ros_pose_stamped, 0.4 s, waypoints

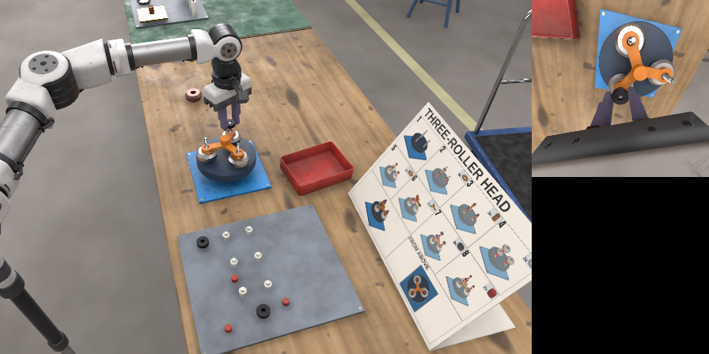R 633 498 123, 0 1 -100, -76 -64 0, 27. Base. Camera 706 -386 842, 2 69 -72, 100 -2 1
pose: {position: {x: 0.6329, y: 0.4984, z: 0.1232}, orientation: {x: -0.907, y: 0.421, z: 0.001, w: 0.003}}
gripper: {position: 0.0270}
base: {forward: 0.0000, left: 0.0000, turn_left: 0.000}

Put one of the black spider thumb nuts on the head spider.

pose: {position: {x: 0.6330, y: 0.4985, z: 0.1133}, orientation: {x: -0.907, y: 0.421, z: 0.001, w: 0.003}}
gripper: {position: 0.0175}
base: {forward: 0.0000, left: -0.0001, turn_left: 0.000}
